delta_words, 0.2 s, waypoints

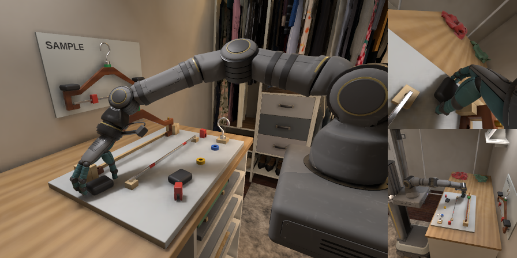R -238 289 422, 0 100 0, -63 0 -78, 68, tips 12 -1 105, 18 79 105, 3 80 105. Base. Camera 1166, 0 33 94, 100 0 0

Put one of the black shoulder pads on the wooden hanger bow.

R down 2 tipaway 0 close 1t500501500i500497500m501498500
